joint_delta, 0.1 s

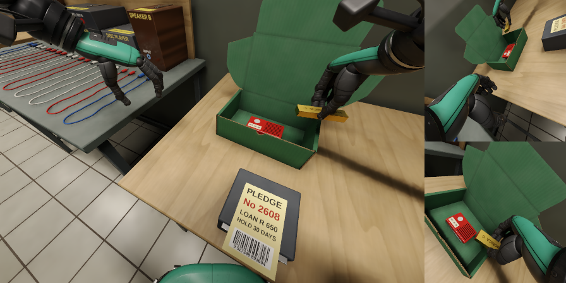R joints -16 108 57 131 82 -80 67, 497 -240 144, -1 1 -100, 99 -17 -1, 21, tips 15 27 124, 19 63 126, 4 63 125, -12 62 122, -27 58 109. L joints 100 62 -60 104 108 -74 -27, 550 174 141, 6 -7 -100, -37 93 -9, 62, tips 15 -8 125, 21 -85 125, 4 -85 125, -12 -86 121, -27 -88 110. Torso joints 97. Base. Head 0 30. Camera 236 0 334, 65 0 -76, 0 -100 0

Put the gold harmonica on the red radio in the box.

R446649530442504482671485t502530490i500479492m500495498r500496499l500501500 L498501500500501501499501t500499500i500500500m500500500r500500500l500500500 B500500500
